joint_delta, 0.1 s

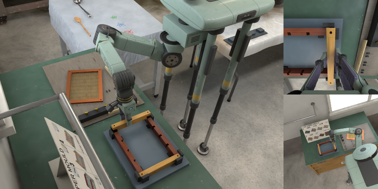R joints 27 110 -80 106 -64 94 83, 607 232 86, -7 0 -100, 0 -100 0, 19. Torso joints 571. Base. Camera 963 898 990, -38 -60 -70, -86 50 4

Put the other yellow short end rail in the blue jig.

R502489484514484486504481 B500500500
